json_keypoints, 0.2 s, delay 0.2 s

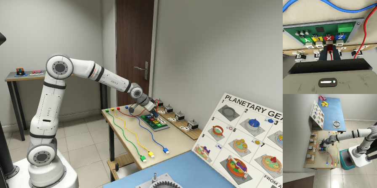R 627 -199 40, 62 -19 -76, 29 96 0, 17. Camera -80 -744 495, 68 64 -35, 70 -72 4
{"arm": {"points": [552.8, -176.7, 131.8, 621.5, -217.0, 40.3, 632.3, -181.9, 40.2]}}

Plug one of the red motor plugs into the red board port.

{"arm": {"points": [555.9, -177.9, 116.8, 624.5, -209.3, 22.9, 630.3, -190.2, 22.9]}}
